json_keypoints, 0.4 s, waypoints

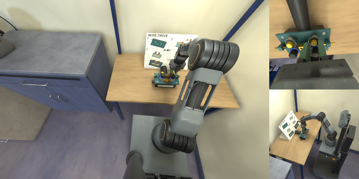R 535 -93 136, 0 0 -100, 9 -100 0, 25. Base. Head 5 60. Camera 7 172 716, 50 4 -86, 8 -100 0
{"arm": {"points": [534.9, -93.2, 256.4, 533.3, -71.0, 136.3, 537.4, -115.7, 136.4]}, "base": [0.0, 0.0, 0.000], "head": [0.080, 1.041]}

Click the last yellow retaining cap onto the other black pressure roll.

{"arm": {"points": [512.8, -89.5, 329.8, 509.5, -49.7, 209.8, 516.9, -129.3, 209.9]}, "base": [-0.2, 0.0, 0.000]}
